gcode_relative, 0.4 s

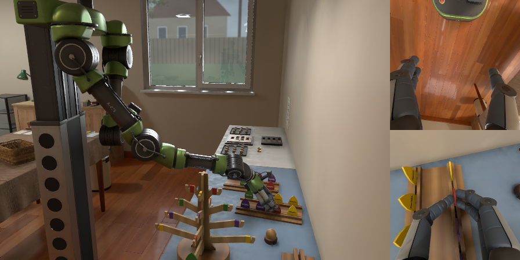R 781 -132 829, 62 -26 -74, -34 -94 4, 1, tips 0 -10 145, 12 9 147, -12 8 147. L 17 422 887, 0 0 -100, -100 0 0, 126, tips 0 75 145, 12 -74 147, -12 -74 147. Base. Camera 516 -1208 1404, -4 97 -24, 100 4 0

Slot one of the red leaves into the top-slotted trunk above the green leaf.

T1 G91 G1 X-0.6 Y-1.2 Z22.5 A0.0 B0.0 C0.0 S0.0
T1 M100 (thumb) 0.0 27.5 -18.3
T1 M100 (index) 0.0 -21.4 -12.3
T1 M100 (middle) 0.0 -21.2 -12.3
